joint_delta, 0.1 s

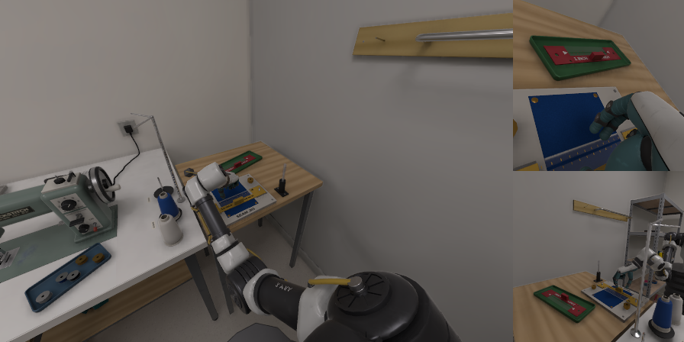R joints 35 -4 87 -34 -89 43, 584 -291 67, 13 -5 -99, 63 -77 12, 39, tips 15 20 124, 24 74 126, 7 74 125, -10 40 66, -21 39 60. Torso joints 443. Base. Head -38 35. Camera 63 -57 567, 65 -50 -58, -61 -79 0

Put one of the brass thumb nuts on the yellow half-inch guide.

R490510525566533416499t500499500i500500500m500500500r500500500l500500500 B500500500
